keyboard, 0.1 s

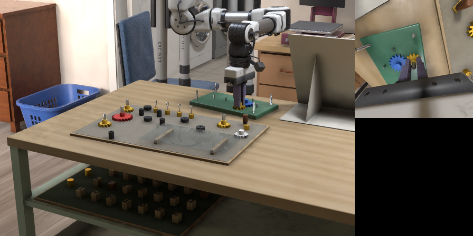R 194 565 1806, 1 100 0, -61 0 -79, 16. Base. Camera 604, 0 32 95, 100 1 0

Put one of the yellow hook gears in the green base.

> z12
